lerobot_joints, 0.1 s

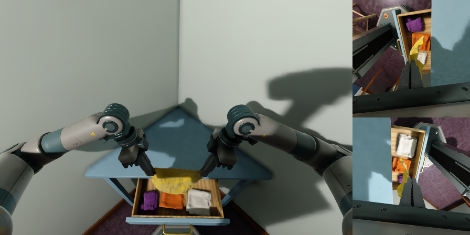R joints 45 40 -57 136 -100 96 -2, 353 -106 1032, -21 31 -93, -97 2 23, 2. L joints 46 38 -59 135 -99 96 -3, 356 97 1031, -22 -30 -93, 97 -2 -23, 2. Torso joints 873. Base. Head 0 49. Camera 134 0 1596, 66 0 -75, 0 -100 0
{"right_j1.pos": 44.7, "right_j2.pos": 39.8, "right_j3.pos": -57.4, "right_j4.pos": 136.2, "right_j5.pos": -99.9, "right_j6.pos": 96.2, "right_j7.pos": -1.7, "right_grip.pos": 1, "left_j1.pos": 45.8, "left_j2.pos": 38.4, "left_j3.pos": -58.6, "left_j4.pos": 134.7, "left_j5.pos": -99.5, "left_j6.pos": 96.3, "left_j7.pos": -3.4, "left_grip.pos": 2, "t1.pos": 873.1, "forward.pos": 0.0, "left.pos": 0.0, "turn_left.pos": 0.0, "pan.pos": 0.0, "tilt.pos": 48.6}

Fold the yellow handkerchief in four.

{"right_j1.pos": 44.6, "right_j2.pos": 39.9, "right_j3.pos": -57.5, "right_j4.pos": 136.3, "right_j5.pos": -100.3, "right_j6.pos": 96.1, "right_j7.pos": -1.8, "right_grip.pos": 0, "left_j1.pos": 45.6, "left_j2.pos": 38.4, "left_j3.pos": -58.7, "left_j4.pos": 134.8, "left_j5.pos": -99.9, "left_j6.pos": 96.2, "left_j7.pos": -3.5, "left_grip.pos": 4, "t1.pos": 873.1, "forward.pos": 0.0, "left.pos": 0.1, "turn_left.pos": 0.0, "pan.pos": 0.0, "tilt.pos": 48.6}
